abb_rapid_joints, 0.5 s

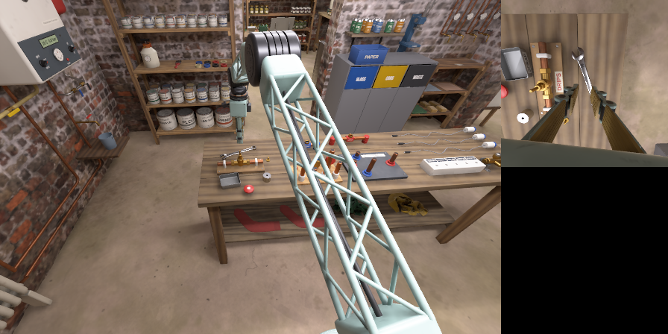R joints -9 64 55 0 60 108, 1054 171 121, 1 0 -100, 99 -14 1, 34. Torso joints 161. Camera 62 203 816, 73 -7 -68, -9 -100 0
MoveAbsJ [-9.5,64.2,55.3,0.1,60.0,107.7], vmax, fine, tool0;
g_MoveTo 33.8;
Set_torso [160.6];

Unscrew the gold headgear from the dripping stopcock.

MoveAbsJ [-10.1,57.0,66.3,0.2,56.4,128.5], vmax, fine, tool0;
